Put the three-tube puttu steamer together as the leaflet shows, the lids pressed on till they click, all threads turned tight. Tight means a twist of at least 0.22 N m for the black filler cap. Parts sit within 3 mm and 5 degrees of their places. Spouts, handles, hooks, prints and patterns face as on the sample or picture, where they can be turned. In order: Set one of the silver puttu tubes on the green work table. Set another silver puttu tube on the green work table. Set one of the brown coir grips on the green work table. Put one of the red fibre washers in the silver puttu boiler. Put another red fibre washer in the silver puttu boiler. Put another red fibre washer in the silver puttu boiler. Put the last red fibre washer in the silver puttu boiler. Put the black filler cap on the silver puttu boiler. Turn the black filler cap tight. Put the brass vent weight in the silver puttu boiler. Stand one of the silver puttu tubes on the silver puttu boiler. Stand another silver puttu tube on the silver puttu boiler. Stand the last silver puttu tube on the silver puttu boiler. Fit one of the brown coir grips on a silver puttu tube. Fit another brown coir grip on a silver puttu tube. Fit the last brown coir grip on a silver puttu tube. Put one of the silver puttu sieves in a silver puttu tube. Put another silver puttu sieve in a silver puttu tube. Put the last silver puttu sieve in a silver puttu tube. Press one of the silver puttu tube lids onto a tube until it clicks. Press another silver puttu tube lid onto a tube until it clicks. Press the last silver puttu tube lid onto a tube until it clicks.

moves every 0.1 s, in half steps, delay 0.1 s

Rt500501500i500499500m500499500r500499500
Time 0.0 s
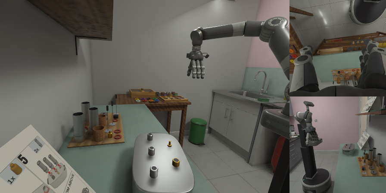C514 R597518508500600500504500400152t500408676i530590678m500590678r470590678e676450448

R492500488500506498500t500509500i500491500m500491500r500491500
R481500470500514496500t500512500i500488500m500488500r500488500
R469498453500520494500t500511499i500489499m500489499r500489499
R461496441500528492500t500508499i500490499m500490499r500490499
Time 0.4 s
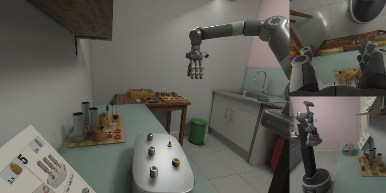C514 R594518504502600500497500400139t500417677i530580679m500580679r470580679e674449447

R456494439500532492500t500507500i500489500m500489500r500489500
R456492439498534492500t500506500i500488500m500488500r500488500
R458492439496534490500t500507500i500488500m500488500r500488500e462498493
R459496441496532490500t500507500i500488500m500488500r500488500e462502497
